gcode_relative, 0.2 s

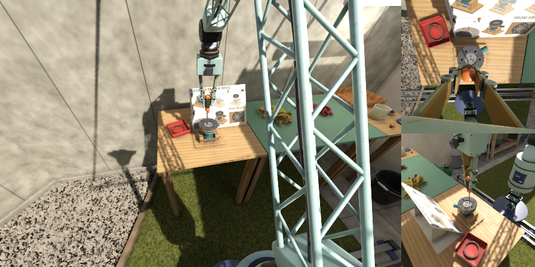R 828 8 314, 0 0 -100, -16 -99 0, 31. Base. Camera 62 194 778, 73 -14 -67, -19 -98 0

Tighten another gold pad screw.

G91 G1 X-0.3 Y0.2 Z-0.1 A0.1 B0.0 C17.6 S1.0
